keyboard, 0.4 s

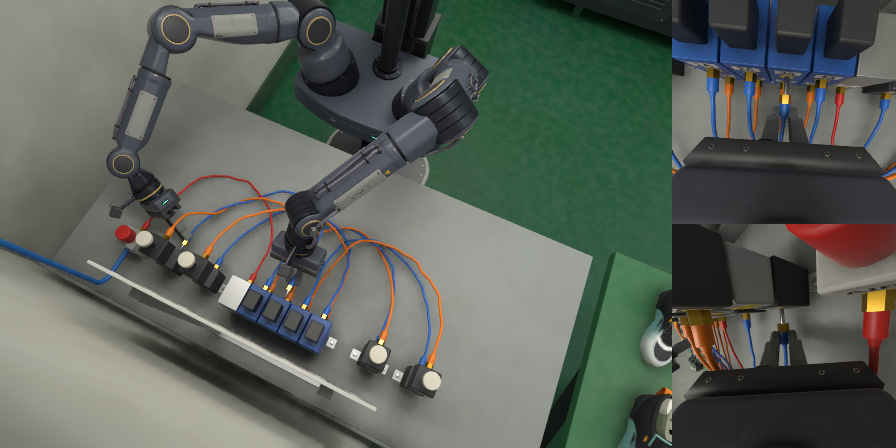R -380 1016 348, 46 70 -55, -66 68 31, 13. L -94 962 222, -17 92 -35, -90 0 43, 13. Base. Camera 1060, 0 94 35, 100 0 0

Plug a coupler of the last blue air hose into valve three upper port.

R> a3 s4 x13 L> x13
